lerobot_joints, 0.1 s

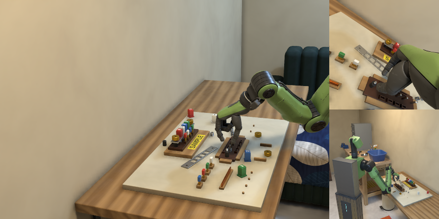R joints 8 28 126 -106 46, 457 -329 913, 2 -3 -100, 72 -69 4, 11, tips 15 28 125, 15 65 126, 6 44 74, -10 40 66. Torso joints 688. Base. Camera 986 852 1491, -25 -91 -34, -96 28 -5
{"j1.pos": 8.1, "j2.pos": 27.9, "j3.pos": 126.2, "j4.pos": -106.5, "j5.pos": 46.3, "grip.pos": 12, "thumb_x.pos": 15.1, "thumb_y.pos": 28.0, "thumb_z.pos": 124.6, "index_x.pos": 15.3, "index_y.pos": 65.1, "index_z.pos": 125.5, "middle_x.pos": 6.1, "middle_y.pos": 43.6, "middle_z.pos": 74.1, "ring_x.pos": -10.0, "ring_y.pos": 40.2, "ring_z.pos": 65.8, "t1.pos": 688.4, "forward.pos": 0.0, "left.pos": 0.0, "turn_left.pos": 0.0}

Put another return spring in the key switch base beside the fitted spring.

{"j1.pos": 8.1, "j2.pos": 27.9, "j3.pos": 126.1, "j4.pos": -106.3, "j5.pos": 46.3, "grip.pos": 12, "thumb_x.pos": 15.3, "thumb_y.pos": 27.8, "thumb_z.pos": 124.6, "index_x.pos": 15.1, "index_y.pos": 65.5, "index_z.pos": 125.5, "middle_x.pos": 6.5, "middle_y.pos": 43.8, "middle_z.pos": 74.4, "ring_x.pos": -10.0, "ring_y.pos": 40.2, "ring_z.pos": 65.9, "t1.pos": 691.9, "forward.pos": 0.0, "left.pos": 0.0, "turn_left.pos": 0.0}
